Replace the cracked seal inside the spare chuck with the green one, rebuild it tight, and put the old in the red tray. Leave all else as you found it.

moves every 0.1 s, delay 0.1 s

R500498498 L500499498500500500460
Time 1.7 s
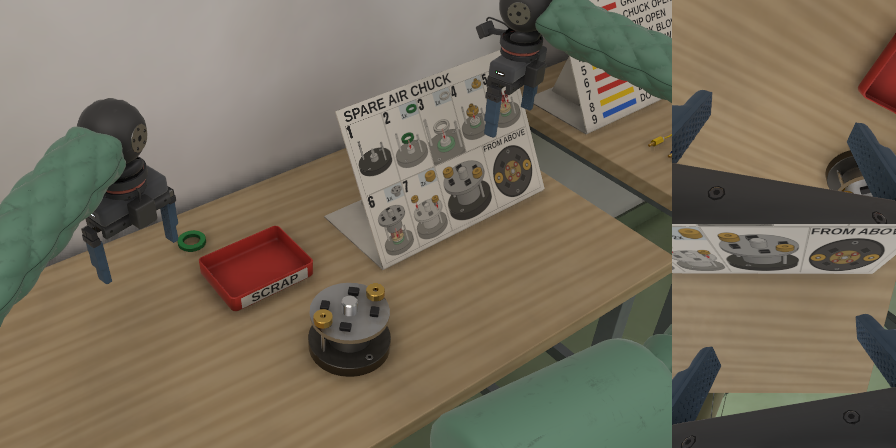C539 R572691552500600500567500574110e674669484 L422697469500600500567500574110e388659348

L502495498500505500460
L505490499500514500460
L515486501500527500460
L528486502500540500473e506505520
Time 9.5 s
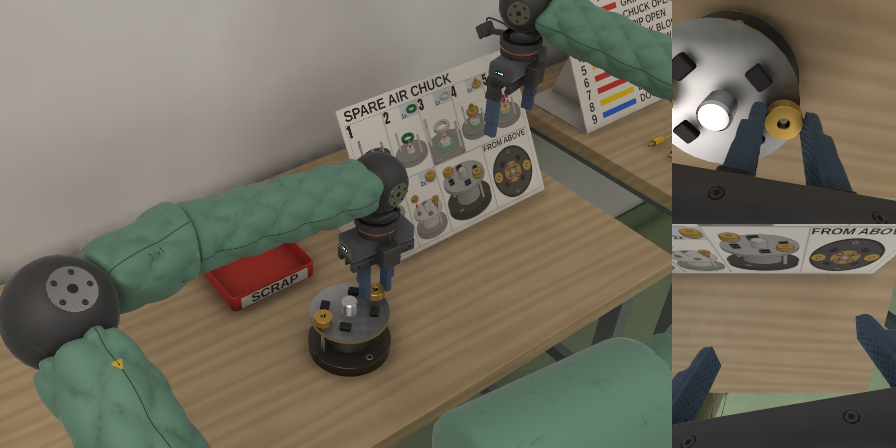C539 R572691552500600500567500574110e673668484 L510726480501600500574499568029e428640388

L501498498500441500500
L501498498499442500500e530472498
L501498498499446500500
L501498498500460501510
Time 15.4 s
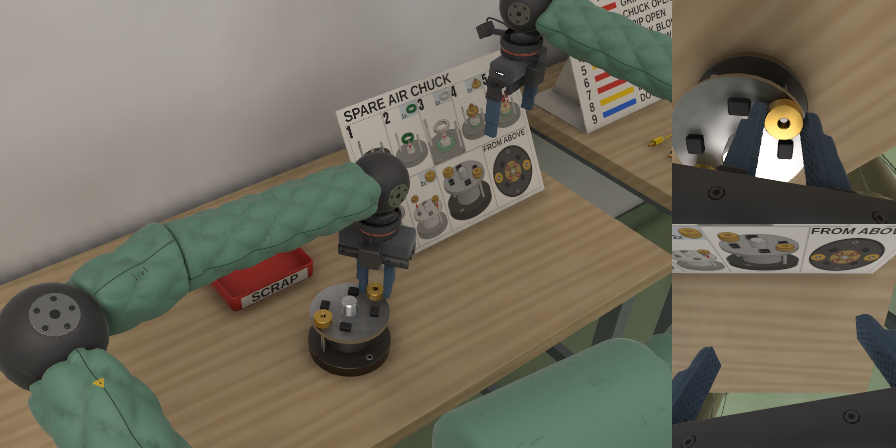C539 R572691552500600500567500574110e673668484 L510726480500600500597500477029e419657393

L500498498500442500500
L500498498499442500500e520473497
L500498498499441500500
L500498498500441501500e525472497
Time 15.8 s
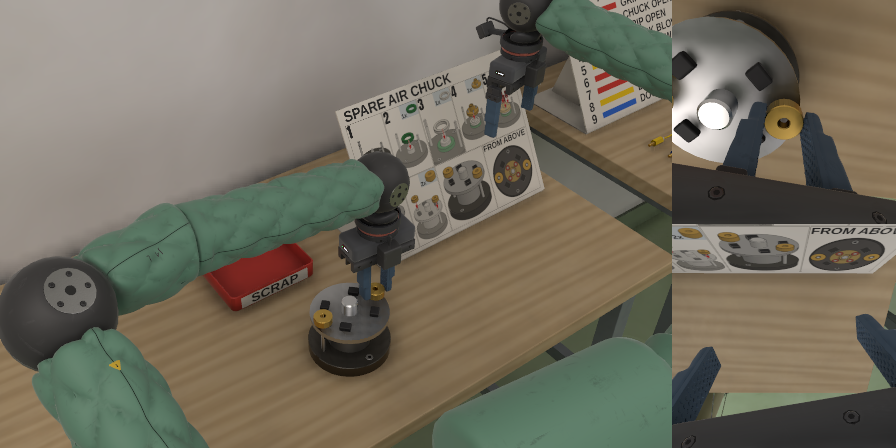C539 R572691552500600500567500574110e673668484 L510726480501600500581500559029e425644389

L500498498500441501500e528470496
L500498498500444501500
L500498498500445501500e531473498
L500498498500460500510
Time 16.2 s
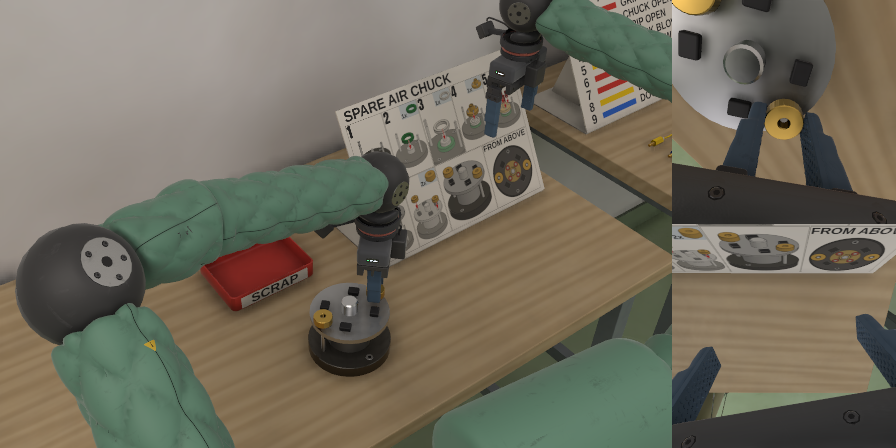C539 R572691552500600500567500574110e673668484 L510726480500600500506500600029e435631385

L500498498500497500508
L500498498500530501500e488520512
L500498499500549500500e480530515
L500498499500556500500
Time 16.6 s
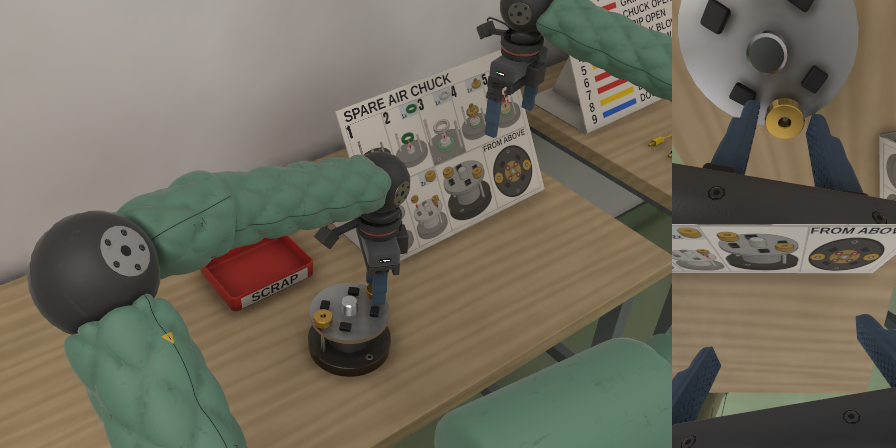C539 R572691552500600500567500574110e673668484 L510726480500600500494500600038e437628384

L500499498500558500500e477538516
L500499498500558500500
L501499499500559500500e484536515
L500499499500559500500
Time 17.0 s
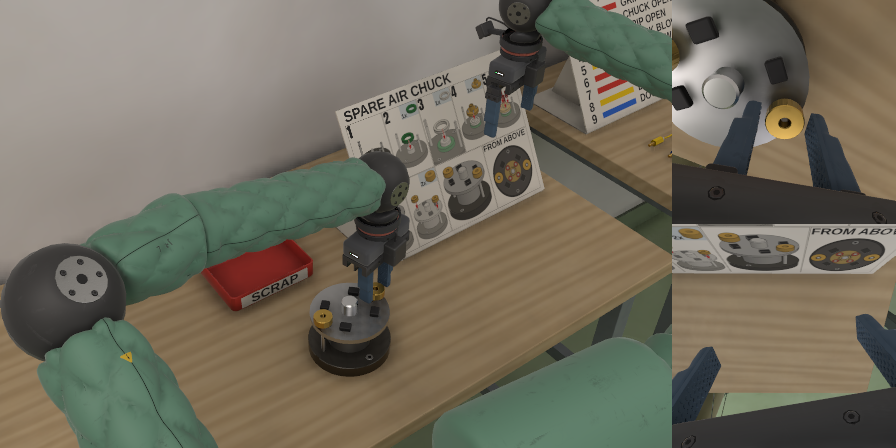C539 R572691552500600500567500574110e673668484 L510726480500600500572500570037e426643389

L500498498500558501500e488533514
L500499498500559500500e490532513
L500499499500557500500
L500499499500556500500e493531512
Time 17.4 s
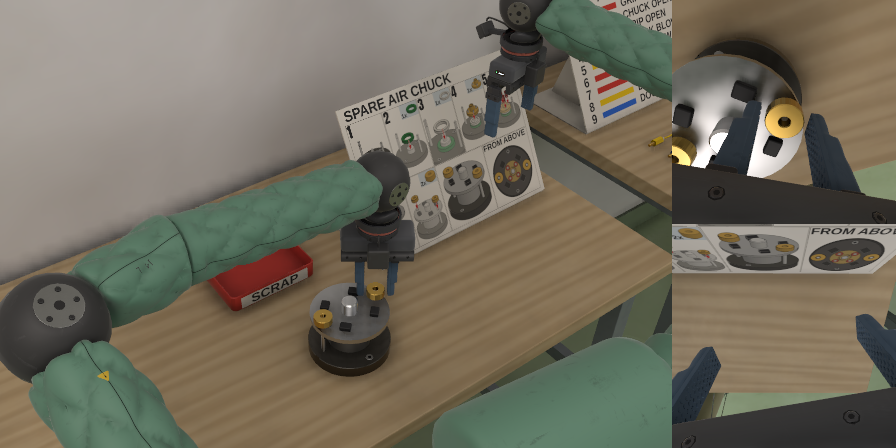C539 R572691552500600500567500574110e673668484 L510726480500600500597500477037e418659393

L500498499500555500500
L501499498500555500500e496526511
L501499498500555500500
L500498499501555500500e498524510
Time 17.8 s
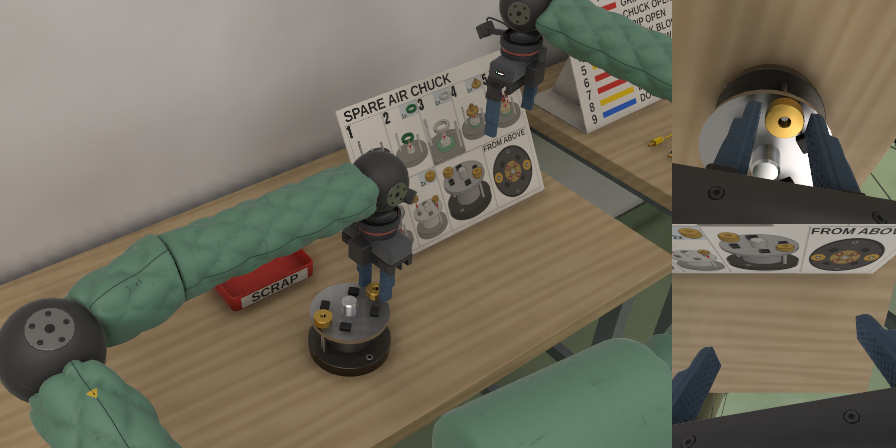C539 R572691552500600500567500574110e673668484 L510726480500600500556499417037e416667396

L500499499501556500500
L500499498500556500500e499523509
L500499498500556500500
L500499499500556500500e501521509
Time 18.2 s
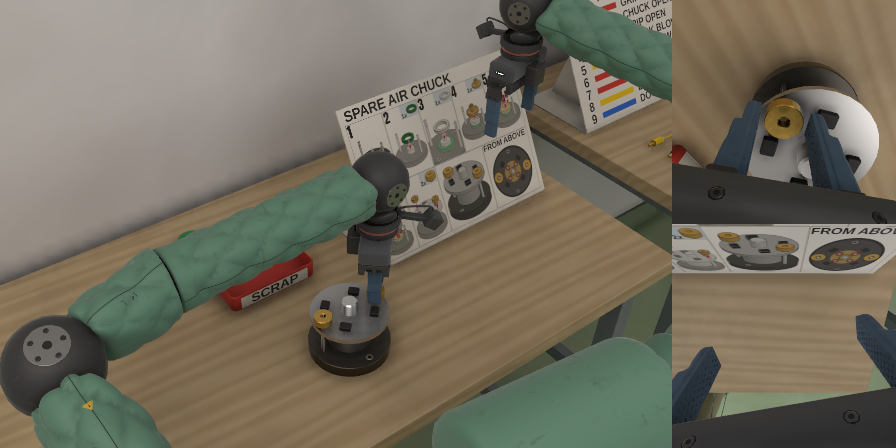C539 R572691552500600500567500574110e673668484 L510726480500600500476500403037e414676398

L500499499500555500500
L500499499501555500500e502519508
L500499498501556500500
L500498498500555500500
